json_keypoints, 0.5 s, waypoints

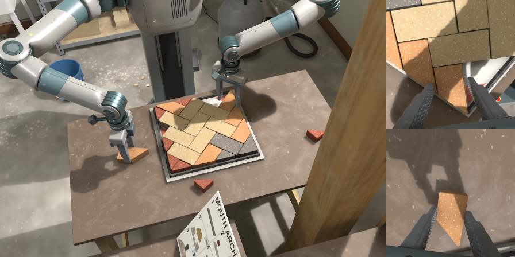R 569 -267 858, 0 0 -100, -93 36 0, 55. L 444 152 876, 0 0 -100, -71 -71 0, 68. Base. Camera 1407 -165 1980, -61 10 -78, 24 97 -6
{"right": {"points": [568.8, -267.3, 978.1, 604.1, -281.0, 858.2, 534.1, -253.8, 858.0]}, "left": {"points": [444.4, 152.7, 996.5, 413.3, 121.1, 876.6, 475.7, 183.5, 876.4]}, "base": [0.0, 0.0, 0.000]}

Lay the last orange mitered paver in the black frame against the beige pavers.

{"right": {"points": [568.3, -265.5, 1011.8, 598.6, -277.0, 891.7, 537.6, -254.0, 891.8]}, "left": {"points": [456.7, 165.6, 1009.9, 432.6, 136.2, 890.0, 480.4, 194.4, 889.8]}, "base": [0.1, 0.1, 0.000]}
